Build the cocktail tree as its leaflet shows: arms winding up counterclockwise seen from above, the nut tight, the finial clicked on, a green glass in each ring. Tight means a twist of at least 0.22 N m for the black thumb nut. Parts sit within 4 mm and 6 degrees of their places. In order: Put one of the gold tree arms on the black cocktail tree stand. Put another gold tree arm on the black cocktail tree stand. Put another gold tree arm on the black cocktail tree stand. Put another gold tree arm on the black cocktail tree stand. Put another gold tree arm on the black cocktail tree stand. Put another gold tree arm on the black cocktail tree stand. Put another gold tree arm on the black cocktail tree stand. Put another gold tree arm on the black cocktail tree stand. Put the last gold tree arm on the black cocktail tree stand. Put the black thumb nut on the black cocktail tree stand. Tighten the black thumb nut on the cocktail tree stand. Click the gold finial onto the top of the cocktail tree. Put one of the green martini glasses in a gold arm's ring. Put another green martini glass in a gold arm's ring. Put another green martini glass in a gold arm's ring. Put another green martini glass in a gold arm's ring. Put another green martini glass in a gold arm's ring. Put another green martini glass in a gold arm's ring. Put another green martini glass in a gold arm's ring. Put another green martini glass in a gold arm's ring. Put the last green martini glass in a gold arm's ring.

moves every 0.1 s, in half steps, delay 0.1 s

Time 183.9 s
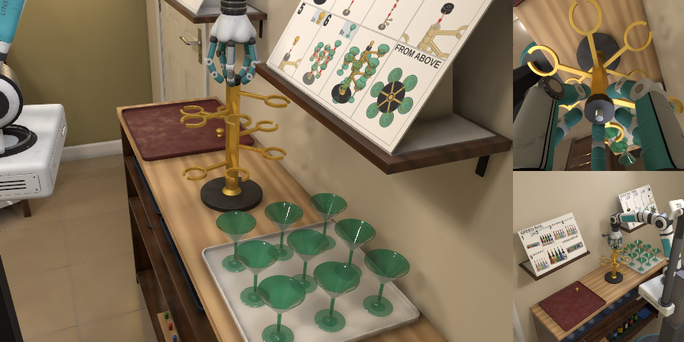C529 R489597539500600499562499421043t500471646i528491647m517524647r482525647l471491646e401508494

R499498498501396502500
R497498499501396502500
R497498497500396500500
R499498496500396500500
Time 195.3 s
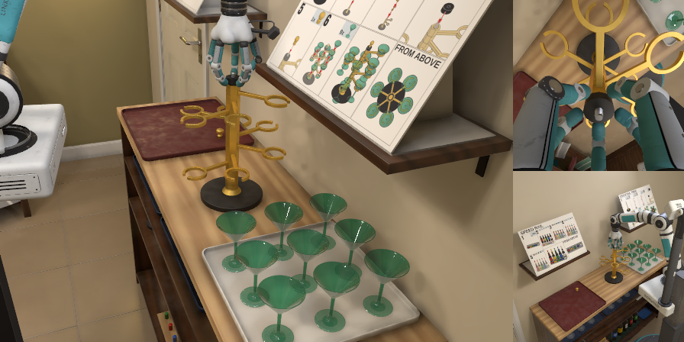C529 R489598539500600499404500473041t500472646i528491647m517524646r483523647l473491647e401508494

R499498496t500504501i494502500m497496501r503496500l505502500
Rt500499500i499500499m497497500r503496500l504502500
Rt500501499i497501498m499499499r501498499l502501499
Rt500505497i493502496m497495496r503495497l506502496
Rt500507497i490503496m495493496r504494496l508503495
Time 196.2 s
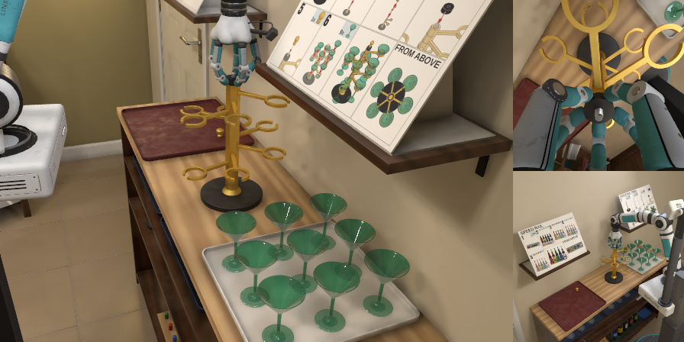C529 R489598539500600500400500491032t500475646i523492646m514520646r487518646l478493646e401508494

R497496497500604500500t500507497i490504495m495492496r505493496l509503496
R497498497500604500500i489504495r505492496l511503495
R497498497500602500500t500508496i488504494m494491495r506492495l512503494
R497496497500602500500
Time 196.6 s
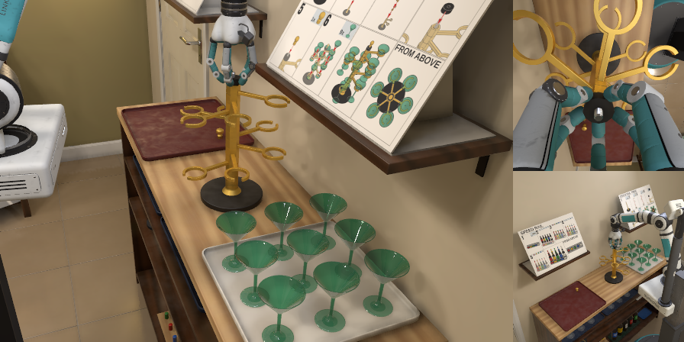C529 R489598539500600500422500563032t500475646i523492646m514519646r487518646l478493646e401508494

R497496497500602500500t500508497m495491495
R497496497500604500500i489504495
R495496498502604499500
R495496498502602499500
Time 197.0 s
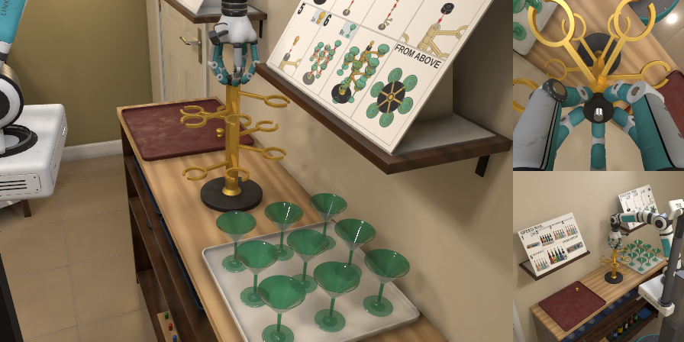C529 R490598539500600499490501599031t500475646i523492646m514519646r487518646l478492646e401508494

R495496498501602502500
R495496498501602502500
R495496498500602500500
R496496499500602500500
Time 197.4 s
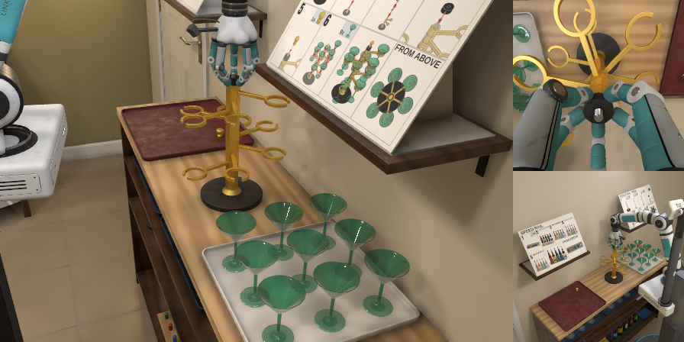C529 R490598539500600499563500578031t500476646i523493646m514520646r486518646l478493646e401508494

R496496499502604499500m496489495r506491495
R496496499502604499500
R496496499500602500500
R496496499500602500500
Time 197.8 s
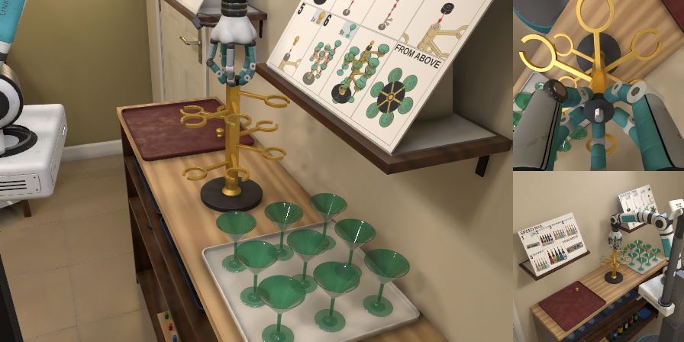C529 R489598539500600500599500511032t500476646i523493646m514520646r486519646l478493646e401508494

R496496501502602499500
R496496501502602499500
R496496501500602500500
R498496501500604500500
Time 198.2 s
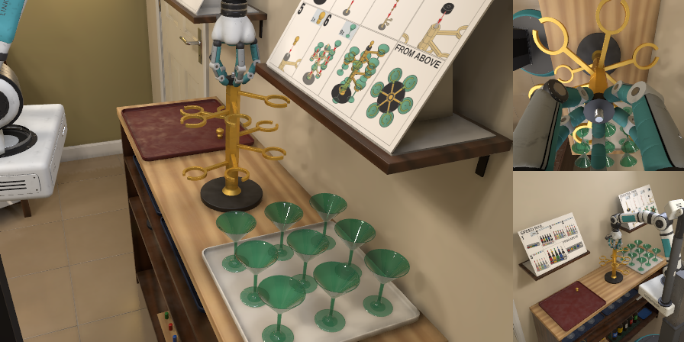C529 R489598539500600500578500438032t500476646i523493646m514520646r487519646l478493646e401508494

R498496501502604499500
R498496501502602499500
R498496501500602500500
R498496501500602500500
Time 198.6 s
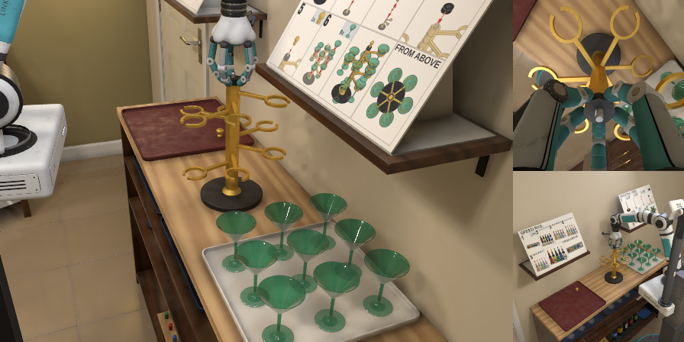C529 R489598539500600500512500401032t500476646i523493646m514520646r487519646l478493646e401508494

R497496499500602500500
R497496499500602500500
R499498498500590500500
R499496498502552499500
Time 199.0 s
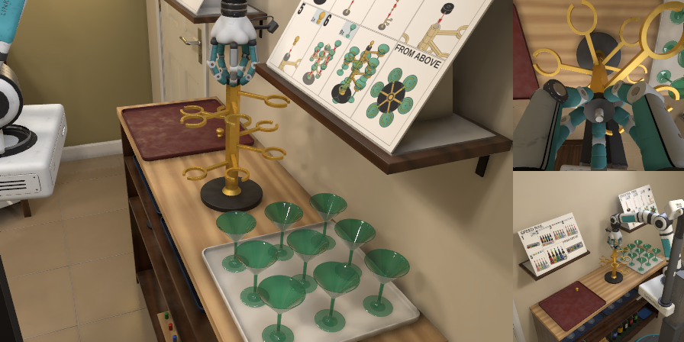C529 R489598539500600499438499421032t500476646i523492646m515520646r487519646l479493646e401508494

hold
R499496498500502500500t500506497i491503496m496491496r502493497l508501496
Ri492503497m497492497r502494498l507501497
Rm497492496r502494497l508501496
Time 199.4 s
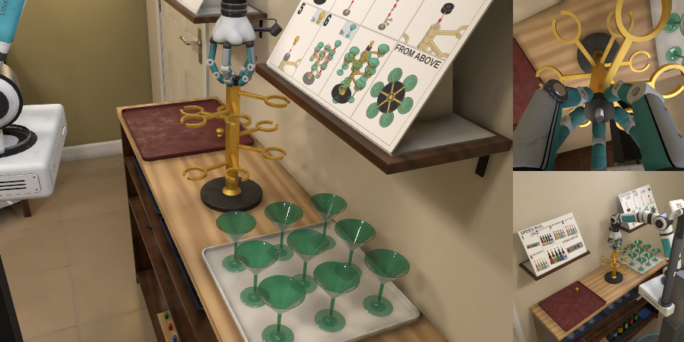C529 R489598539500600500422500438032t500476646i523492646m515520646r487519646l479493646e401508494

Rt500504498i494502498m498494497r502496498l505501498
Rt500501499i498500499m499498499r501499499l501500499
Rt500499500i500500499m500500499r500500499l499500500
R497498497i501500500m501500500r499500500
Rt500499500i501500500m501500500r499500500l499500500
Rt500499500m501500500r499501500
R499498496t500496500i503499500m502502500r498503500l497499500
Rt500497500m502503500
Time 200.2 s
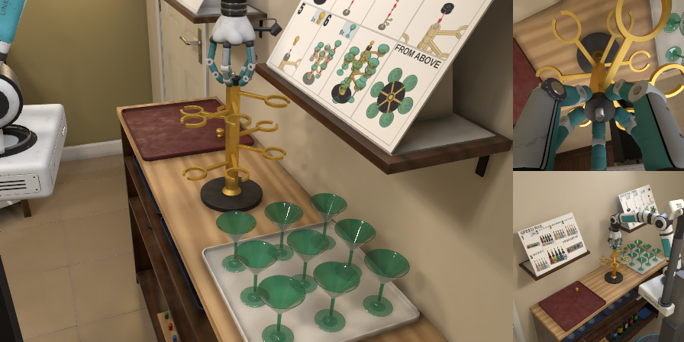C529 R489598539500600500422500437036t500473646i526492647m516521646r486520646l477493646e401508494

Rt500498500m501502500l497499500
Rr498502500l497499500
R497498497500486500500
R497498497500448500500t500499500l498499500
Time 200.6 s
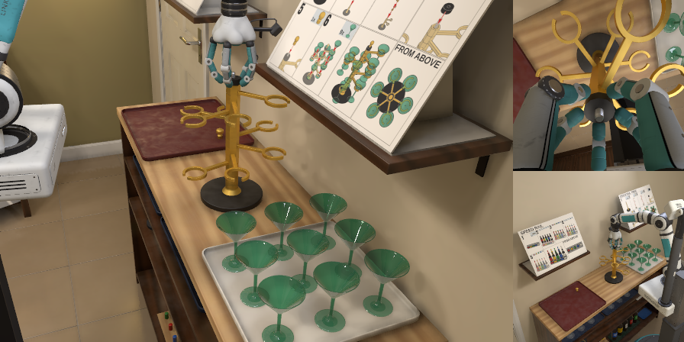C529 R489598539500600500423500436042t500471646i528491647m518524646r484523646l473492646e401508494

R499498498500414500500
R499498498500400500500
R499498496500398500500
R499498496502398499500m500501500
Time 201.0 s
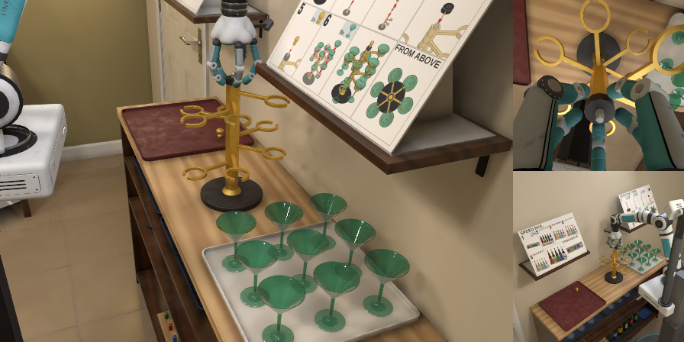C529 R489598539500600499476499403043t500470646i528491647m518524646r483524646l472491646e402508495

R499498496502398499500
R497498497500398500500
R497498497500396500500
R499498498500396500500
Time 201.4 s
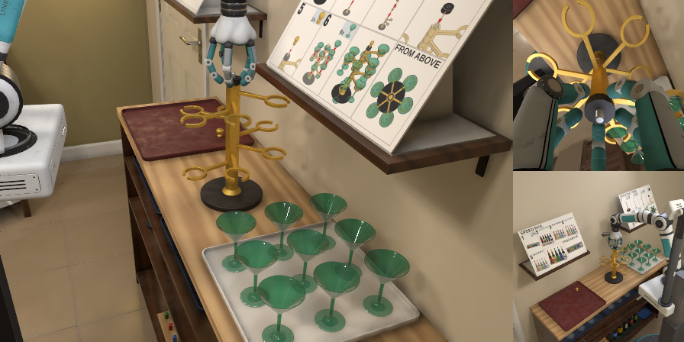C529 R489598539500600500552500414044t500470646i528491647m518524646r483524646l472491646e401508494

R499498498500398500500
R499498496500398500500
R499498496500398500500
R499498496500398500500
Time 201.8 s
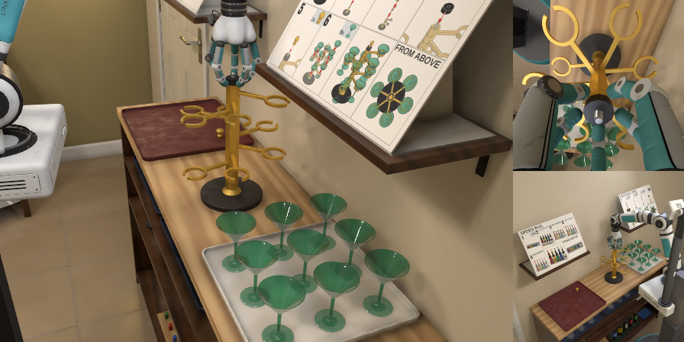C529 R489598539500600500597500476044t500470646i528491647m518524646r483524646l472491646e401508494

R497498499500398500500
R497498499500398500500
R499498496500398500500
R499498496500398500500
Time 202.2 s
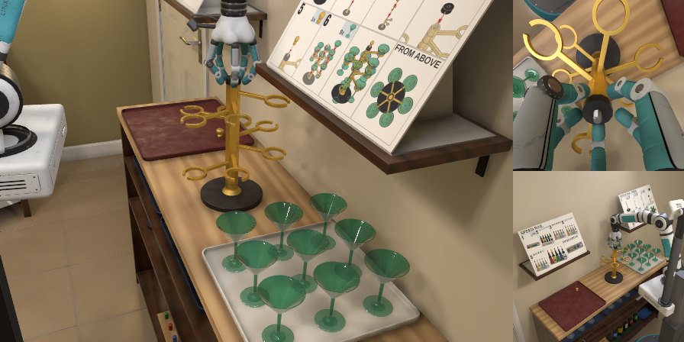C529 R489598539500600500586500551044t500470646i528491647m518524646r483524646l472491646e401508494

R499498496500398500500
R497498499500398500500
R497498499500398500500
R499498496500398500500
